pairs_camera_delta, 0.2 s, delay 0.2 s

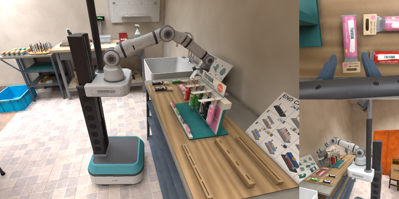R 395 -102 1310, -17 87 46, -23 -49 84, 51. Base. Camera 1491, -1 -86 -51

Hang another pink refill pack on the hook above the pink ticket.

position x=-6 y=+14 z=+9 rotation rx=+0.0 ry=+0.7 rz=+0.2 | base forward=+0 left=+0 turn_left=+0.0
